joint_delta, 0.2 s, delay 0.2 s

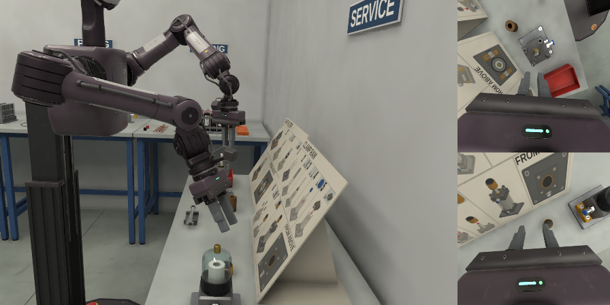R joints 112 80 -125 112 -58 -25 -40, 497 -423 104, 45 -20 -87, -41 -91 0, 36. L joints 129 8 -129 95 -53 33 -128, 495 30 195, 3 0 -100, -83 56 -3, 15. Torso joints 764. Base. Camera 485 -1217 462, 1 97 -23, 100 0 4

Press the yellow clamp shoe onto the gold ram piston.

R386521525440606467463520 L497616521571462373767500 B500500500
